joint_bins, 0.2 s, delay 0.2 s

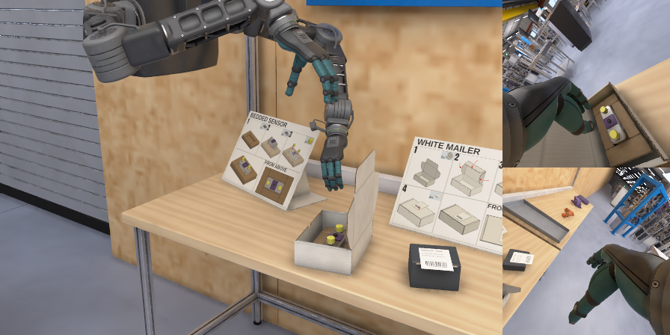R joints 79 37 -66 95 -127 85 -129, 638 -150 526, 0 0 -100, 100 0 0, 96, tips 15 -12 123, 21 106 124, 4 106 125, -13 107 122. L joints 63 54 -100 100 75 -22 -27, 494 165 198, 18 2 -98, -34 94 -5, 26, tips 15 -27 125, 21 -67 126, 4 -68 125, -13 -68 122. Torso joints 607. Base. Camera 1344 -1138 758, -63 71 -31, 75 66 -2

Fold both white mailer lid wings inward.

128 128 128 128 128 128 128 255 128 128 128 128 128 128 128 128 128 128 128 128 126 128 142 118 162 88 57 69 128 128 128 128 128 128 128 128 128 128 128 128 128 128 128 128
